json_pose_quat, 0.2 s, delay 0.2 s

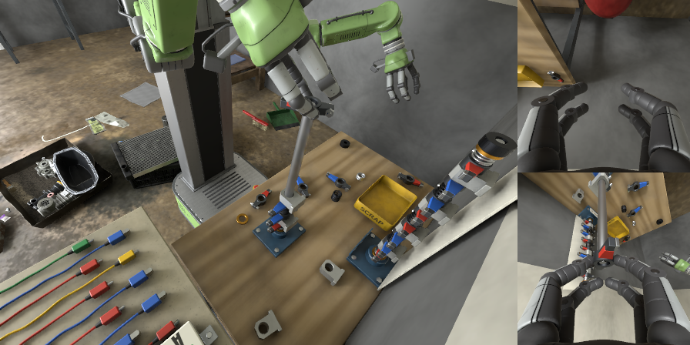R 542 -180 1117, 44 51 -74, -75 66 0, 24, tips 18 -20 146, 18 20 147, -18 9 143, -18 -9 143. L 513 447 876, 67 -1 -75, 2 100 0, 48, tips 18 32 147, 18 -31 146, -18 -31 146, -18 32 146. Base. Camera 693 -448 1285, -46 48 -75, 68 73 5
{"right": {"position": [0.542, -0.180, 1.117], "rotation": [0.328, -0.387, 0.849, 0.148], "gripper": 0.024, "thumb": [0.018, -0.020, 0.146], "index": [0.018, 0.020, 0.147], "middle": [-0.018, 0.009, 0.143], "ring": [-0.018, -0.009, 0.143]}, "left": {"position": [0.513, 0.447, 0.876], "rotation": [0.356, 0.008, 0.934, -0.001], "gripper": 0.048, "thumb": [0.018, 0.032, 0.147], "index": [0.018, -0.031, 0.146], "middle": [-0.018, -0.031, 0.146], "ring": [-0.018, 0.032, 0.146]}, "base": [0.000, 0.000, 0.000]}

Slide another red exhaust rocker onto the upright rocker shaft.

{"right": {"position": [0.540, -0.180, 1.053], "rotation": [0.291, -0.549, 0.754, 0.211], "gripper": 0.009, "thumb": [0.018, -0.010, 0.143], "index": [0.019, 0.005, 0.142], "middle": [-0.018, 0.007, 0.142], "ring": [-0.018, -0.008, 0.143]}, "left": {"thumb": [0.018, 0.033, 0.146], "index": [0.018, -0.032, 0.146], "middle": [-0.018, -0.032, 0.147], "ring": [-0.018, 0.032, 0.147]}}
